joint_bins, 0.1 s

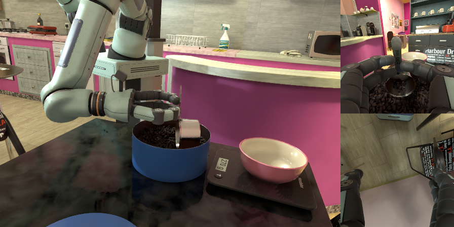R joints -31 57 -6 65 -37 81 -79, 659 62 977, 0 0 -100, 0 100 0, 152, tips 0 -92 177, 15 90 178, -15 90 178. L joints 38 58 1 90 141 -136 122, 331 716 893, -70 72 -2, 72 70 0, 8, tips 0 18 160, 15 -14 160, -15 -12 161. Torso joints 507. Camera 760 1061 1074, -71 -62 -33, -67 74 6

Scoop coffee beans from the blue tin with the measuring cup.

128 128 128 128 128 128 128 255 128 128 128 128 128 128 128 128 128 126 129 129 127 129 129 127 0 128 128 128 128 128 128 128 128 128 128
